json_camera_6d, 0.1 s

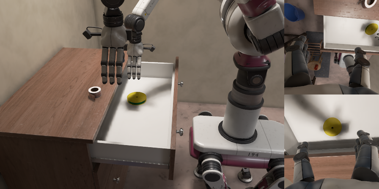R -29 -129 1241, 3 84 55, -14 54 -83, 126, tips 0 -75 145, 23 74 147, 0 74 147, -23 74 147. L -82 -87 809, 2 84 55, 14 -54 83, 126, tips 0 76 145, 23 -74 147, 0 -74 147, -23 -74 147. Camera 755, -2 -84 -55
{"right": {"position": [-0.029, -0.129, 1.241], "rotation": [0.990, 0.055, -0.130, -0.138, 0.545, -0.827], "gripper": 0.126, "thumb": [0.000, -0.075, 0.145], "index": [0.023, 0.074, 0.147], "middle": [0.000, 0.074, 0.147], "ring": [-0.023, 0.074, 0.147]}, "left": {"position": [-0.082, -0.087, 0.809], "rotation": [-0.990, -0.061, 0.124, 0.138, -0.543, 0.829], "gripper": 0.126, "thumb": [0.000, 0.076, 0.145], "index": [0.023, -0.074, 0.147], "middle": [0.000, -0.074, 0.147], "ring": [-0.023, -0.074, 0.147]}}

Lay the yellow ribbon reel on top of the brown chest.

{"right": {"position": [-0.032, -0.085, 1.268], "rotation": [0.990, 0.060, -0.125, -0.138, 0.543, -0.828], "gripper": 0.126, "thumb": [0.000, -0.075, 0.145], "index": [0.023, 0.074, 0.147], "middle": [0.000, 0.074, 0.147], "ring": [-0.023, 0.074, 0.147]}, "left": {"position": [-0.082, -0.086, 0.809], "rotation": [-0.990, -0.060, 0.125, 0.138, -0.543, 0.828], "gripper": 0.126, "thumb": [0.000, 0.076, 0.145], "index": [0.023, -0.074, 0.147], "middle": [0.000, -0.074, 0.147], "ring": [-0.023, -0.074, 0.147]}}
